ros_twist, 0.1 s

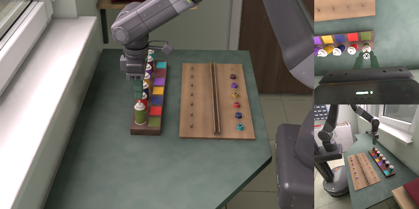R 566 -129 131, -1 0 -100, -11 99 0, 20. Camera 308 893 813, 16 -81 -57, -98 -18 -2

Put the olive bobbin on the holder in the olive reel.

twist: {linear: {x: 0.005, y: 0.003, z: -0.006}, angular: {x: 0.00, y: 0.00, z: 0.00}}
gripper: {position: 0.017}
